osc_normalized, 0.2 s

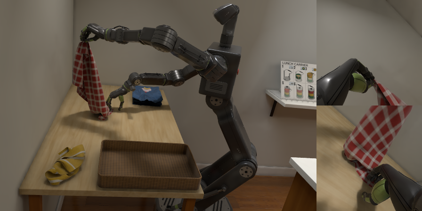R 592 54 21, 1 0 -100, 90 43 1, 40, tips 15 19 125, 21 74 125, 4 75 126, -12 75 122, -28 77 109. L 705 238 448, 74 -6 -67, -67 6 -74, 0, tips 15 -39 124, 22 -50 126, 6 -47 125, -12 -47 121, -28 -49 109. Base. Camera -30 1529 722, 22 -90 -38, -95 -28 13

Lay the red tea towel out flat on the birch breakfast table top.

[0.029, 0.010, -0.013, 0.000, 0.000, 0.000, 0.16, 0.000, 0.000, 0.000, 0.000, 0.000, 0.000, 0.000, 0.000, 0.000, 0.000, 0.000, 0.000, 0.000, 0.000, 0.000, 0.000, 0.000, 0.000, 0.000, 0.000, 0.000, 1.00, 0.000, 0.000, 0.000, 0.000, 0.000, 0.000, 0.000, 0.000, 0.000, 0.000, 0.000, 0.000, 0.000, 0.000, 0.000, 0.000, 0.000, 0.000]
